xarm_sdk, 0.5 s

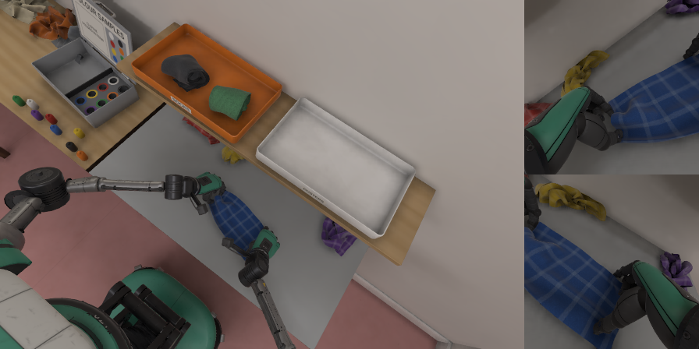R 516 -152 15, 3 18 -98, 100 -3 2, 65, tips 15 -7 124, 15 102 125, 6 44 74, -10 40 66, -21 39 60. L 554 55 16, -2 -18 -98, -98 18 -2, 15, tips 15 -24 124, 15 -65 125, 7 -44 73, -10 -41 65, -21 -39 59. Base. Camera 322 -179 978, 38 15 -91, 58 -81 11
right.set_servo_cartesian([516.0, -151.9, 15.4, 178.6, -10.1, 88.5])
right.set_gripper_position(575)
right.move_thumb(14.6, -7.1, 124.3)
right.move_index(15.3, 102.0, 125.0)
right.move_middle(6.1, 43.6, 74.4)
right.move_ring(-10.1, 40.3, 66.3)
right.move_little(-21.3, 39.2, 59.9)
left.set_servo_cartesian([553.7, 55.2, 16.5, -179.0, -10.3, -100.7])
left.set_gripper_position(135)
left.move_thumb(15.4, -24.0, 124.2)
left.move_index(15.2, -64.6, 124.9)
left.move_middle(6.6, -43.8, 72.5)
left.move_ring(-9.5, -40.8, 64.8)
left.move_little(-21.5, -39.4, 58.6)
base.move(0.0, 0.0, 0.0)

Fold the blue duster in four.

right.set_servo_cartesian([523.8, -153.8, 41.8, 178.3, -8.8, 95.4])
right.set_gripper_position(338)
right.move_thumb(15.5, 11.4, 125.5)
right.move_index(15.4, 81.7, 126.3)
right.move_middle(6.0, 44.0, 74.0)
right.move_ring(-10.1, 40.3, 65.3)
right.move_little(-21.3, 39.2, 58.9)
left.set_servo_cartesian([554.0, 65.1, 43.7, -179.3, -9.4, -107.9])
left.set_gripper_position(219)
left.move_thumb(15.4, -19.2, 124.2)
left.move_index(15.2, -74.2, 124.9)
left.move_middle(6.6, -43.8, 74.7)
left.move_ring(-9.5, -39.8, 65.8)
left.move_little(-21.5, -39.4, 59.6)
base.move(0.0, -0.1, 0.0)
